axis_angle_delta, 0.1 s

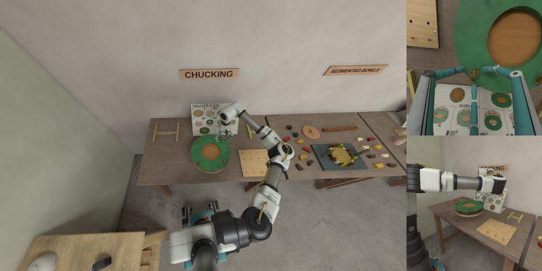R 585 -251 111, 0 0 -100, 54 84 0, 50, tips 0 -32 200, 27 15 200, -28 16 200. Base. Head -10 58. Camera 89 -21 1009, 52 -9 -85, -17 -98 0

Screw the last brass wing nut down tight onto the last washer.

position: 0.0 0.0 0.1; rotation: 0.00 0.00 1.00 24.0; gripper: 4.7; thumb: 0.0 0.2 0.0; index: 0.0 -0.1 0.0; middle: 0.1 -0.1 0.0
base: 0.0 0.0 0.0
head: 0.1 0.0
